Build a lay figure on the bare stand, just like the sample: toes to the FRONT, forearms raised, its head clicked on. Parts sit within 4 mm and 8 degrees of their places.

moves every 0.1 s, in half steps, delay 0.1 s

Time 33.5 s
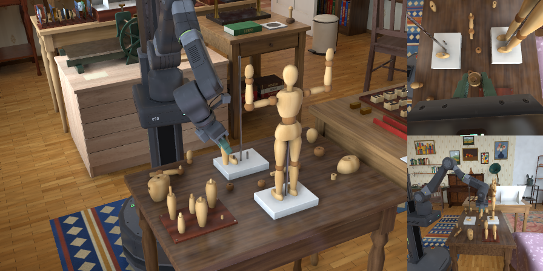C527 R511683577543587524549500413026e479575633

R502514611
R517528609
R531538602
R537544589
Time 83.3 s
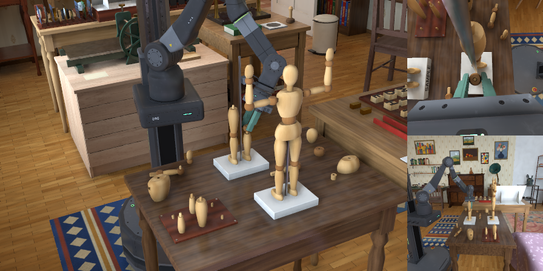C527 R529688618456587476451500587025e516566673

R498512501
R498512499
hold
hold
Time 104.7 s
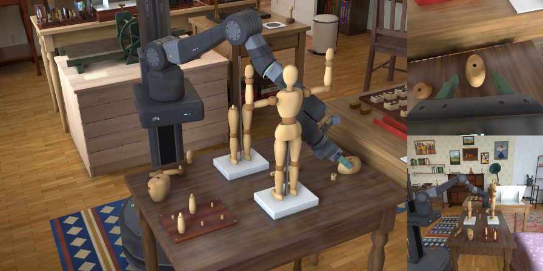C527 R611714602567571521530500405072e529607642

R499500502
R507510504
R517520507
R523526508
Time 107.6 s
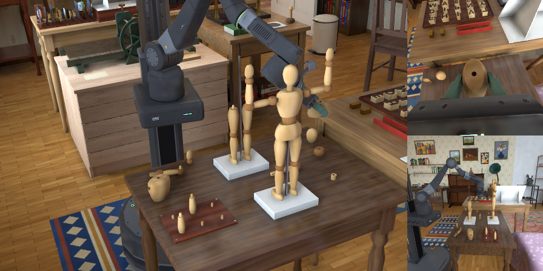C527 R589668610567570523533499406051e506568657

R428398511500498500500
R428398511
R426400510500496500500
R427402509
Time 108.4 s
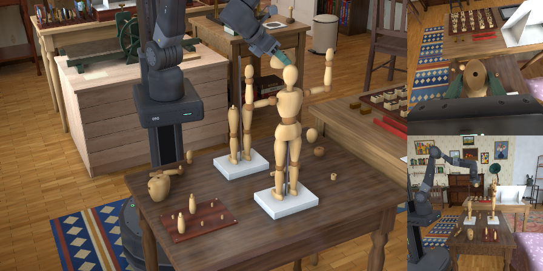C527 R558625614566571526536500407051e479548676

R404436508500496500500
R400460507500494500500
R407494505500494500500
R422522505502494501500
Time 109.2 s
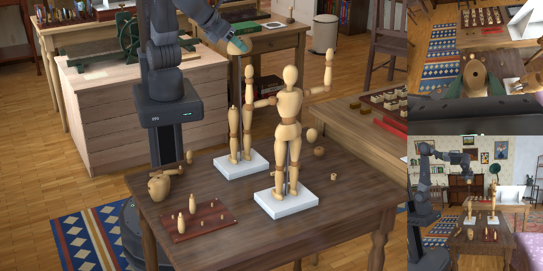C527 R526616617565570530542500409051e465543685

hold
hold
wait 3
R501502502
hold
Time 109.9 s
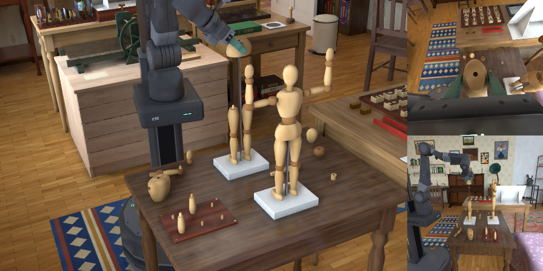C527 R526617617565570529542500409051e465543684

hold
R498500501
R498500501500500500490
R500504500501498498500
R502510501501496498500
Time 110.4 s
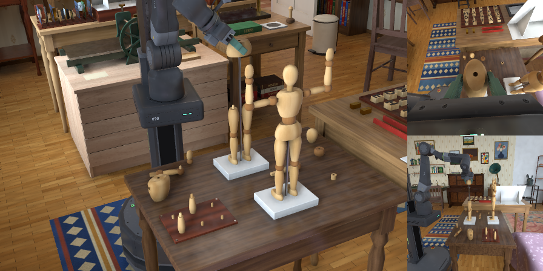C527 R526617617565570530542500409050e466543684

R500512500501496498500
R499510502
R498510501
R499510502
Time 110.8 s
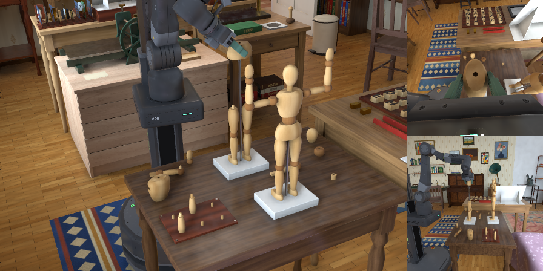C527 R526619617565569531544500410050e466544682

R499512502
R499510502
hold
R499504502
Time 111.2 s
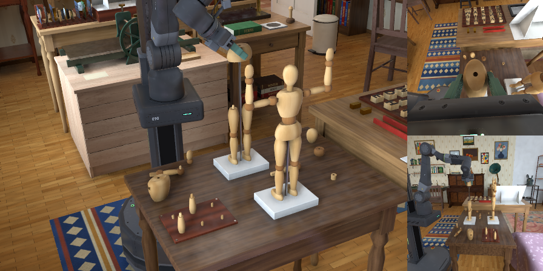C527 R526621617565569531544500410050e467544682

hold
hold
R499516502
R499536502
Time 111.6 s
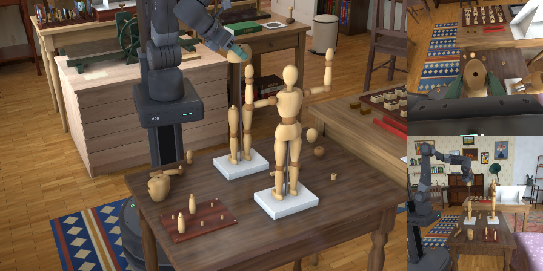C527 R526622617565570531544500410050e467544682

R499554502
R499568502501502502500
R500578500
R500576500
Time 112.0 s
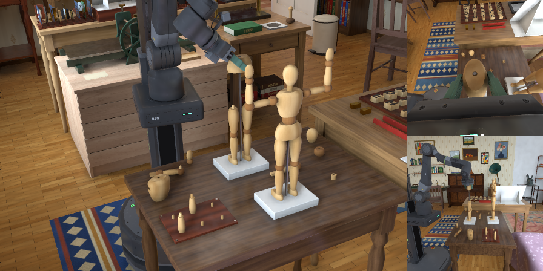C527 R526633617565569530543498410050e468545678

R500572500
R499572502
R499572502
R500568500
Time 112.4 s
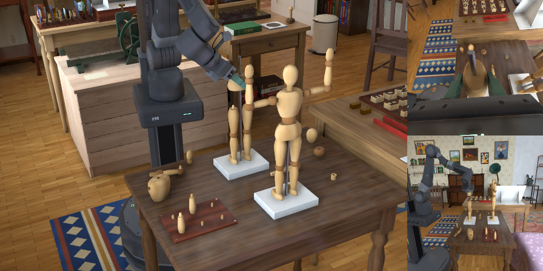C527 R526648617565569530543499410050e471548671

R500556500
R499542502
R499524502
R500512500
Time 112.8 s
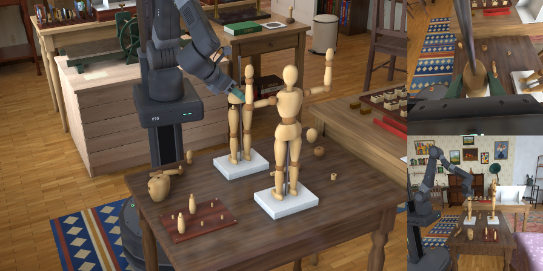C527 R526658617565570530543499410050e473551664

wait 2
R500506500
R500508500504500501500
R500512500504500499500
R500512500
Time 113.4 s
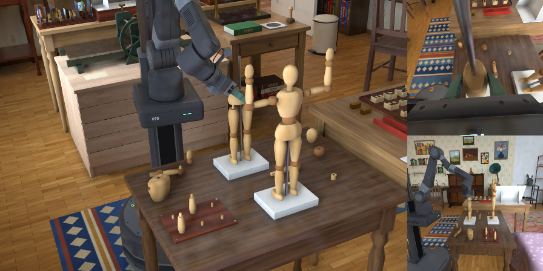C527 R526659617565569531543499410050e474552663

R500512500
R500512500
R500512500
R500512500
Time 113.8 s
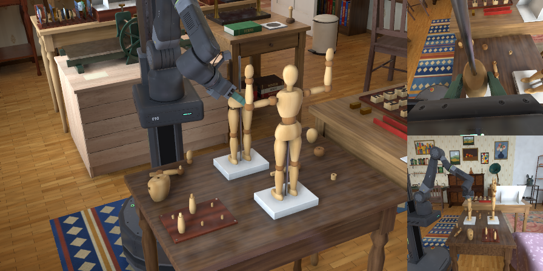C527 R526661617566568532543500410050e474553661

R500510500
R500510500
R500510500
hold
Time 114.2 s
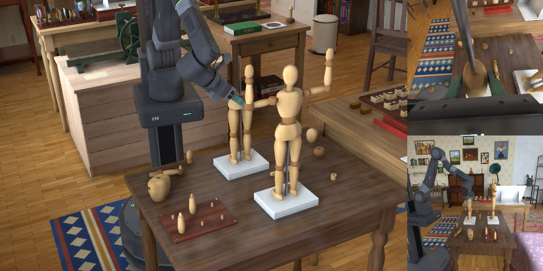C527 R526663617566569532543500410050e475554660

R499500502500500500500
R500502500
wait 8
R499502502500500500514
hold
hold
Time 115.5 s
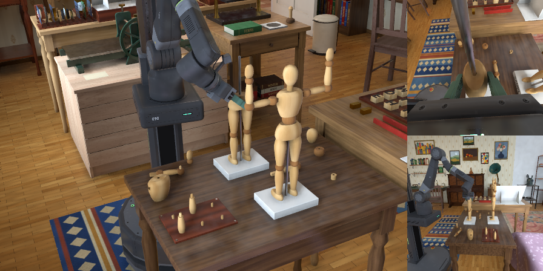C527 R526663617566568532544500410050e475554660

hold
hold
hold
R498498501
R490490497
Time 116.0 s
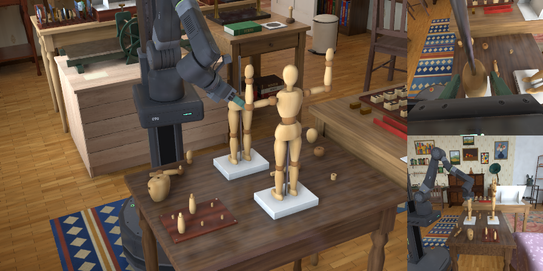C527 R526663617566568532544500410064e475554659

R480478490
R467462484499500502500
R461448483
R471426494
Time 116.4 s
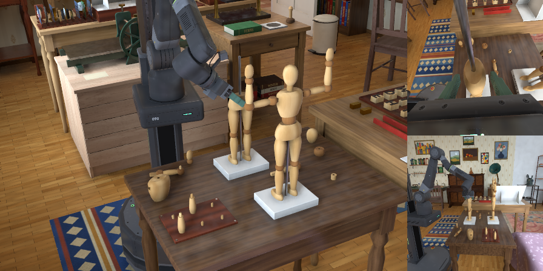C527 R522659615565569532544500410064e472552661

R490406506500498500497
R518396518500494500500
R542398526500492500500
R567410529500492500500
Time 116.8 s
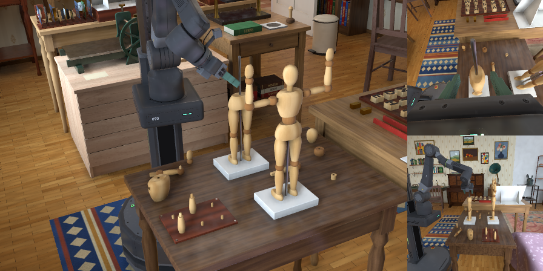C527 R520639615564569533545500411064e468547672

R585424530500490500500
R600448528500488500500
R611474525500490500500
R613510519500492500500
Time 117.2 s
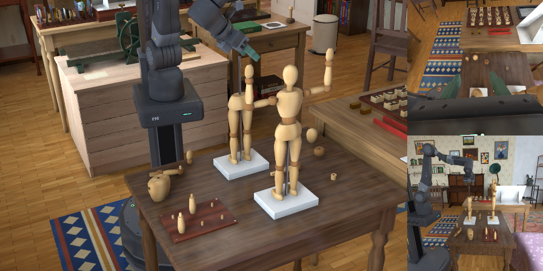C527 R538623621561570537552500414061e471545680

R608540516500492500500
R596570513
R582590511
R566602510
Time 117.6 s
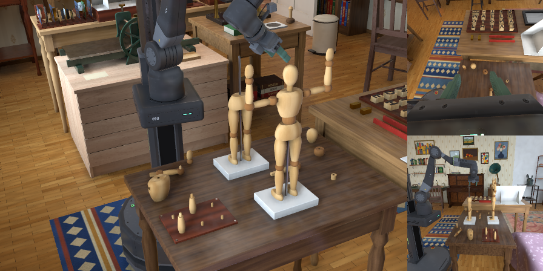C527 R561630624558570541556501417061e483550674

R556610507
R546616507498502499500
R540620507498504499500
R536620506
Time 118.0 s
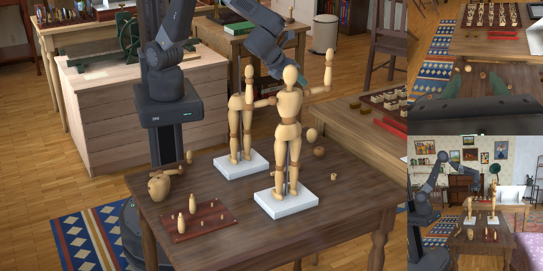C527 R574652626558570540556501417061e496558666

R532620505500506500500
R527620506
R525620507498506499500
R525620507498506499500
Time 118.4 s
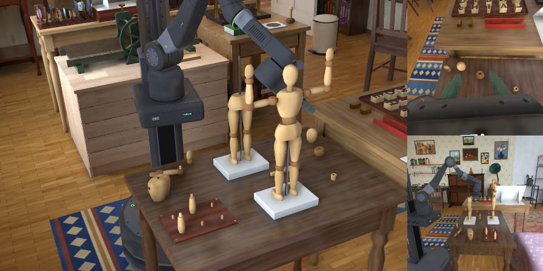C527 R582678627559570539554501416061e508570657

R525618507500506500500
R525608507
R523596508498504499500
R516572509
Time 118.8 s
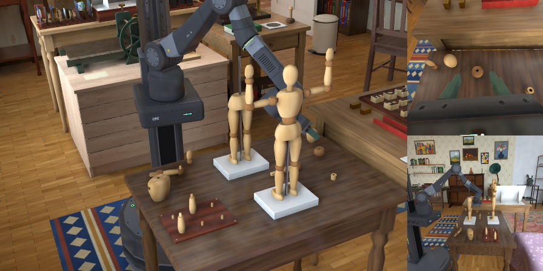C527 R588703628561571537551501414061e519585649

R512546508
R507522504500502500500
R501508502
hold
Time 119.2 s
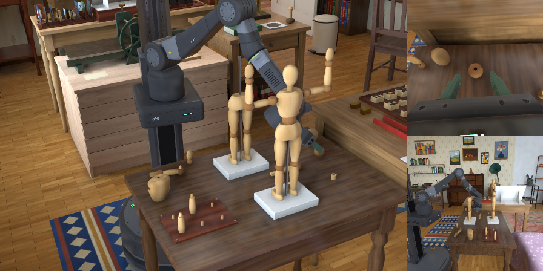C527 R592714630561571535549501413061e525593647

R498500501
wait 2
R507508506
R516518511
R521526514498500499500
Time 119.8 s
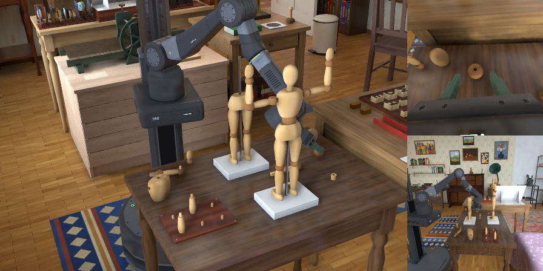C527 R593716630561571535549501413061e525594647

R521528514
R517524513
R514516510
R507510506500500500500
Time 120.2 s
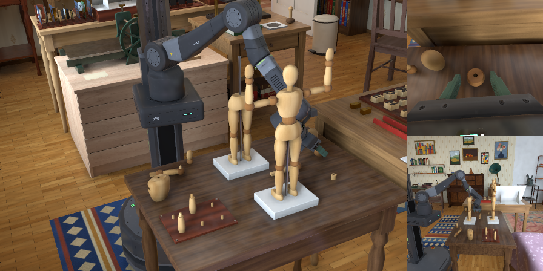C527 R597721633561571535549500413061e529598648

R503506503500500500473
hold
hold
hold
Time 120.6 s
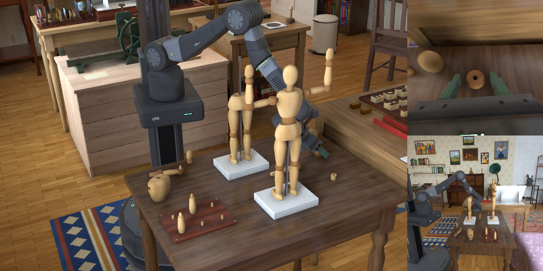C527 R598722633561571535549500413061e530600649

hold
R498502501
R498498501
R498482501
R498462499
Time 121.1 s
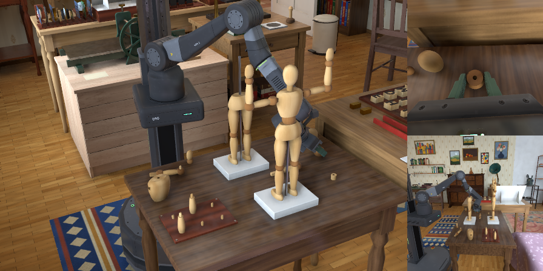C527 R598722633561571535549500413038e530599649

R496438499
R490418497
R479398492
R469388485
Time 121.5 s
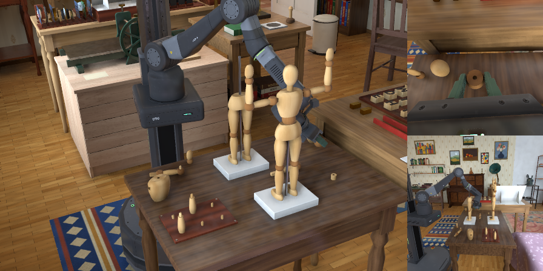C527 R598709633561571535549500413038e526590652

R462384481
R456386479
R450388478
R448390479
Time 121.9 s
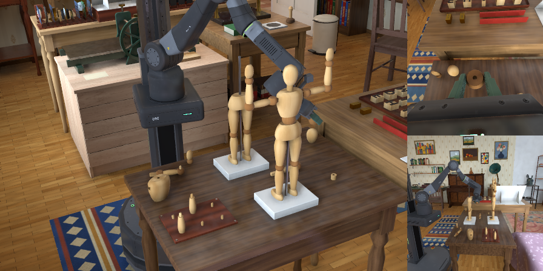C527 R590685629561571534549500413038e514573657

R446390478
R444392478
R441392479
R439394481
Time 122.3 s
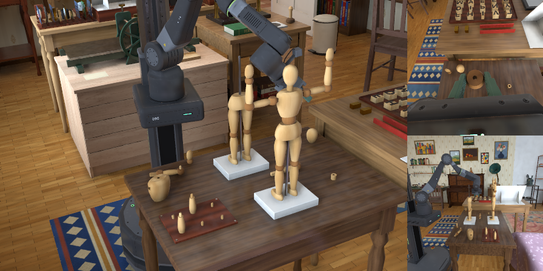C527 R579661624561571534549500413038e500561663

R436394482
R436394484
R433396487
R429400488
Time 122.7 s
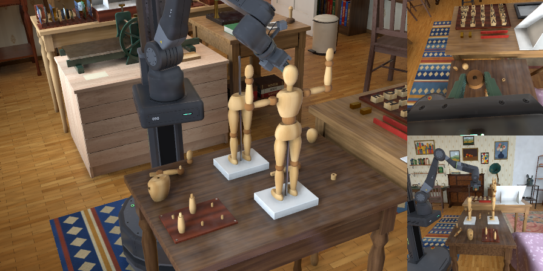C527 R565637620561571534549500413038e486552671

R422404490
R415410493
R407430497
R402456500
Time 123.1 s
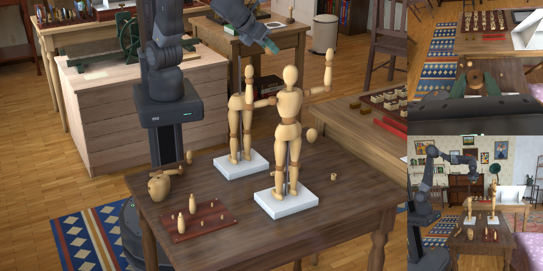C527 R549616617561571534549500413038e475546678

R409492499
R423520501
R452536501
R477536502
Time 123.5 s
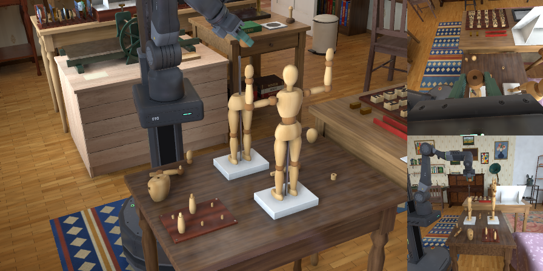C527 R530612617562571535549500413038e467544683

R491524502
hold
hold
hold
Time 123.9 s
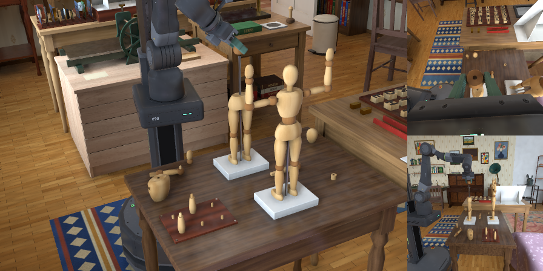C527 R527617617561571535549500413038e467544682

R499504502500500500490
R498508501
R498510501
R499510502
R499510502
